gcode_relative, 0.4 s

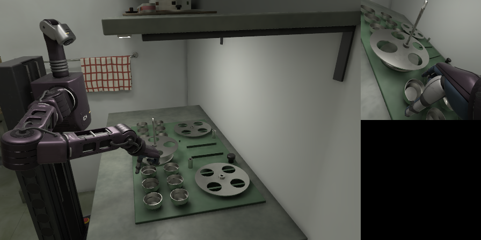R 397 -237 908, -9 12 -99, 81 59 0, 53, tips 12 -5 105, 12 84 105, 6 36 62, -9 33 54, -18 33 49. Base. Camera 499 -1017 1424, 3 92 -39, 100 -4 -3

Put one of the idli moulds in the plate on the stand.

G91 G1 X0.6 Y0.5 Z-13.5 A-0.1 B-0.5 C0.5 S38.4
M100 (thumb) -0.1 11.1 -0.1
M100 (index) 0.0 -10.1 -0.8
M100 (little) 0.9 -1.0 0.9
